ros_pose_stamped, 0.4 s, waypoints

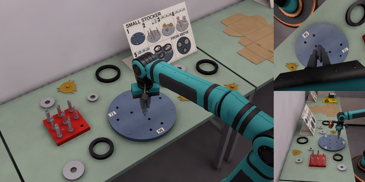R 438 195 948, 0 1 -100, 7 100 1, 15. Camera -428 429 1899, 70 -16 -69, -24 -97 -2
pose: {position: {x: 0.4384, y: 0.1950, z: 0.9482}, orientation: {x: -0.033, y: -0.999, z: -0.006, w: 0.002}}
gripper: {position: 0.0153}

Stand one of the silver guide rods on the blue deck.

pose: {position: {x: 0.4189, y: 0.1179, z: 0.9118}, orientation: {x: -0.087, y: -0.996, z: -0.001, w: 0.002}}
gripper: {position: 0.0000}
